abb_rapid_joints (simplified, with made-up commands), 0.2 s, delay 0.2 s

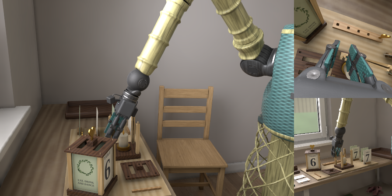R joints 138 11 -21 111 -1 0 15, 727 -521 881, 36 -25 -90, -57 -82 0, 28. Torso joints 602. Base. Camera 1324 176 1275, -73 -63 -26, -66 75 3
MoveAbsJ [137.8,10.7,-20.5,111.3,-1.0,-0.4,14.6], v10, fine, tool0;
g_MoveTo 28.5;
Set_torso [602.5];
Set_base [0.0,0.0,0.0];

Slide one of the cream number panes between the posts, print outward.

MoveAbsJ [142.9,9.4,-21.6,111.6,-1.2,-5.4,14.1], v200, fine, tool0;
